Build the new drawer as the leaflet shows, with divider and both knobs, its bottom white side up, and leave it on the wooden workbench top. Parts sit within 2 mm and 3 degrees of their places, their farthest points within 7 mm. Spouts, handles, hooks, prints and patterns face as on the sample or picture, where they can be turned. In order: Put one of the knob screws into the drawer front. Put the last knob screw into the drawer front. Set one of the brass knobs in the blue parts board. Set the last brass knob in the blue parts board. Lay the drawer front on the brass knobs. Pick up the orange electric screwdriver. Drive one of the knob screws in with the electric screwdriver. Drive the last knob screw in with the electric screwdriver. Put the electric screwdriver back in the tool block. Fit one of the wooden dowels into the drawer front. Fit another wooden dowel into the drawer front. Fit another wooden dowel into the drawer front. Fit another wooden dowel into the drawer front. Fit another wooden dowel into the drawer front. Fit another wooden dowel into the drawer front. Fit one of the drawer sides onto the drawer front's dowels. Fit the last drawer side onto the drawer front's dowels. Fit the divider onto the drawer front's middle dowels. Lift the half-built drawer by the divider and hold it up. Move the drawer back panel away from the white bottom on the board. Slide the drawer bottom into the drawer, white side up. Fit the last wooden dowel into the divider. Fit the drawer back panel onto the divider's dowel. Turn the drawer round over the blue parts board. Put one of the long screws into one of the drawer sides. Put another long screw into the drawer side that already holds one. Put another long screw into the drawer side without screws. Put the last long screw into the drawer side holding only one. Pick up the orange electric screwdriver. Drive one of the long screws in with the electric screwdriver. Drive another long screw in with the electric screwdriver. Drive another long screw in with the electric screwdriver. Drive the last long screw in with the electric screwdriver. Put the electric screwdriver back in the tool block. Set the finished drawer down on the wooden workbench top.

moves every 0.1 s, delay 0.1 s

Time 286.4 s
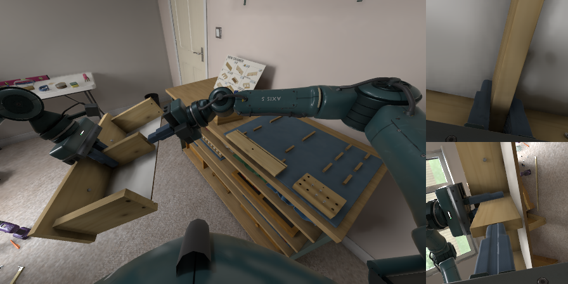C542 R457565328411543487542590511000e578533315 L428584322541591509517502402015e367535252 E495542

hold
L518487502503502495500
hold
R485510490
hold
R487509491 L515488501
R490506493500499500500 L511491501502501497500
R494504496500500500500 L506494500501500498500
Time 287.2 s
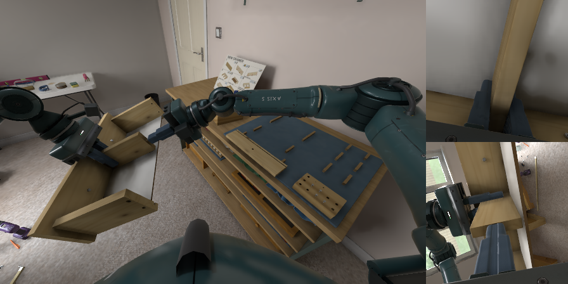C542 R457565328411543486542590511000e578533315 L428584322541591509517502401014e367535252 E495542

R498501499 L502496500500500499500
R504498501 L499498500
R511494502500500500500 L499498500500500500500
R519495504501500498537e515489494 L499498499500499500500
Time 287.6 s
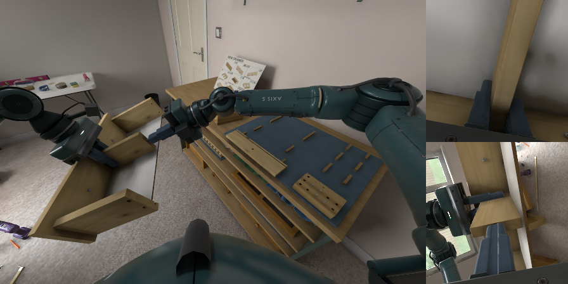C542 R458565328411543486542590511000e579533315 L429584322541591509517502401014e367535252 E495542

R524502506503500493500e512484494
R524511509505500488500e507482495
R522518512506500485500e502480496
R521522513507499484500e497479497
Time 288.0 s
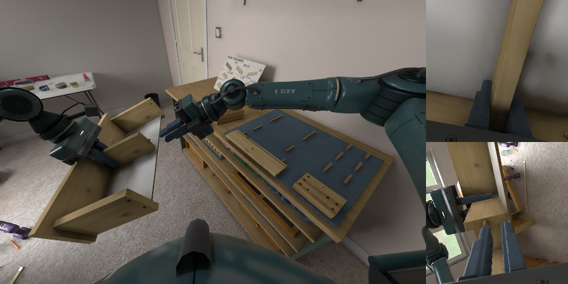C542 R467566331415552489550585514017e584527312 L428584322541591509518502402014e367535252 E495542

R521524513507499483500
R521524512507499482500
R521523513507499482500
R521522513508499483500
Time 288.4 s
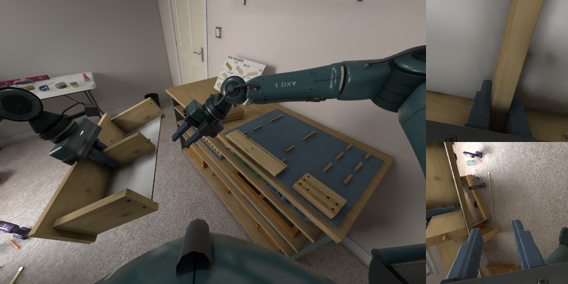C542 R476576337431572494569568523037e581519311 L428584322541591509518502402014e367535252 E495542

R522522513507499483500
R523523513507500483500
R523523514507500483500
R522523514507499483500
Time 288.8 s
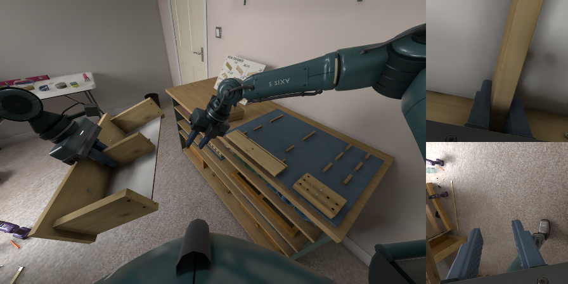C542 R486586343452588502584546529037e576513311 L428584322541591509518502402014e367535252 E495542

R522522514508499482500
R523522515508499482500
R523522515507499483500e483500503
R524523515507500483500e488508505
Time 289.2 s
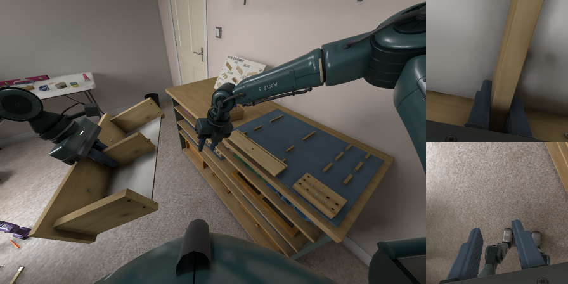C542 R495595349476596511592519534037e568509311 L428584322541591509518502402014e367535252 E495542

R524523515507500483500e490515507
R523521515507499483500e492518507
R523521515507499483500e491522508
R523521515508499483500e492522507
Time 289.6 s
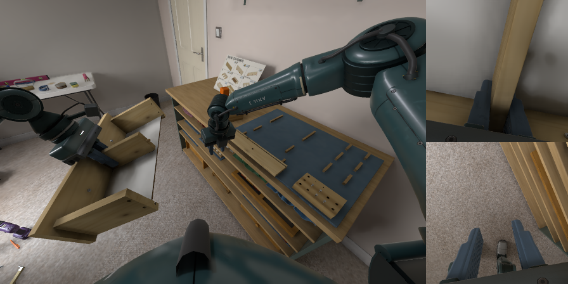C542 R506605356501598521593492536037e563515314 L428584322541591509518502402014e367535252 E495542

R522520514508499483500e491525507
R522518513507499483500e490524506
R521516512507499483500e489521504
R520513511508499483500e489520503
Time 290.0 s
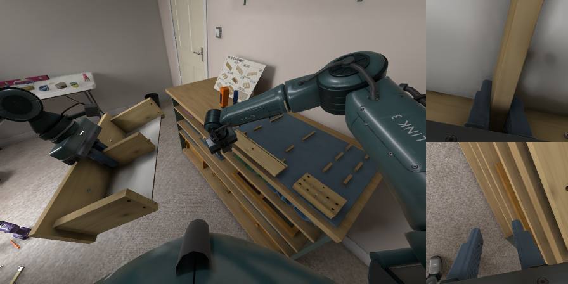C542 R516614362526592531587464534037e560525317 L428584322541591509518502402014e367535252 E495542

R520511509508499483500e490519502
R519509508507499483500e489521502
R518507506507500483500e490521501
R517505505507499483500e489520501
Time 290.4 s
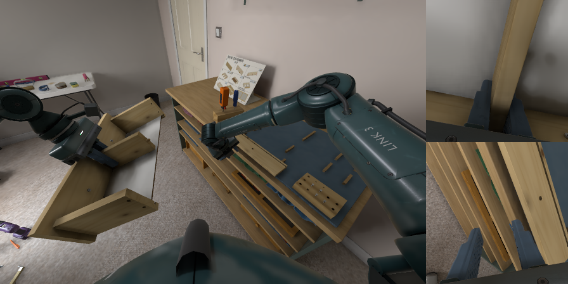C542 R524619366547578540574440530037e555534318 L428584322541591509518502402014e367535252 E495542

R517503504507499483500e490519500 Le500500500
R516500503507499483500e492519499
R515498501508499483500e489517499
R514498499507499483500e488513498
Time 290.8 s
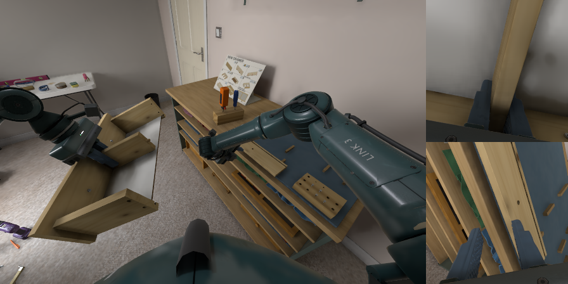C542 R531620368565559548555420524037e551542318 L428584322541591509518502402014e367535252 E495542

R513496499507499483500
R513496499507500483500
R513496499507500483500 L500497499
R512496498507499483500
